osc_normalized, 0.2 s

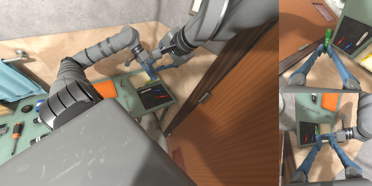R 368 264 391, 14 59 -80, -4 81 59, 24. L 421 305 253, 16 -61 -77, 25 78 -57, 12. Camera 71 55 638, 42 45 -79, 73 -68 0

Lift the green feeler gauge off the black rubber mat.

[0.000, 0.000, 0.000, 0.000, 0.000, 0.000, 0.61, -0.012, -0.010, 0.291, -0.180, 0.024, 0.064, 0.86]
